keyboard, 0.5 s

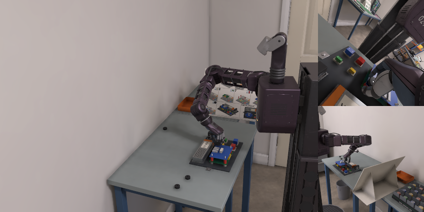R 252 927 1580, 0 100 0, 90 0 -43, 15, tips 14 21 104, 12 60 105, 5 37 62, -8 34 55, -18 33 50. Base. Camera 992, -2 41 91, 100 5 0

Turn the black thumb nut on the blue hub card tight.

> a9 s27 z2 index 0 -2 0
